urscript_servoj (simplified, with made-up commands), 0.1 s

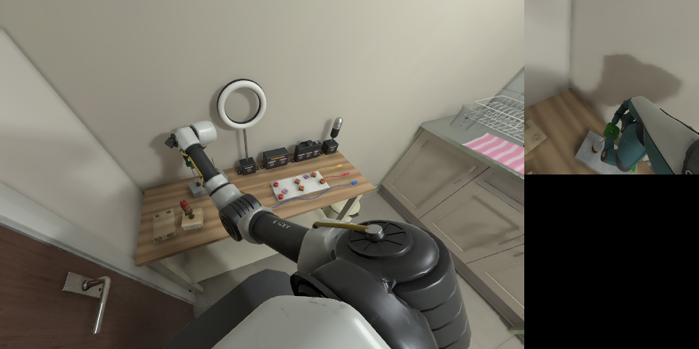R joints 47 -7 65 7 -75 5, 673 -109 175, -1 25 -97, 100 6 0, 13, tips 17 27 107, 17 65 108, 6 45 63, -10 42 56, -22 42 51. Torso joints 455. Base. Head -36 47. Camera 57 -49 697, 55 -40 -74, -59 -81 0
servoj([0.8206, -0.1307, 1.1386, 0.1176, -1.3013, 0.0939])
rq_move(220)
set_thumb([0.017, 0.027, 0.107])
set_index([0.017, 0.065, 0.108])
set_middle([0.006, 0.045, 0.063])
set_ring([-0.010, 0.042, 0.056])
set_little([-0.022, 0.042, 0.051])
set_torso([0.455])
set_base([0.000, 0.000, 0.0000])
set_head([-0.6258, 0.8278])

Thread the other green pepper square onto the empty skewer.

servoj([0.8167, -0.1298, 1.1468, 0.1182, -1.3058, 0.0937])
rq_move(255)
set_thumb([0.016, 0.032, 0.103])
set_index([0.018, 0.057, 0.105])
set_ring([-0.010, 0.043, 0.056])
set_base([0.000, 0.000, -0.0004])
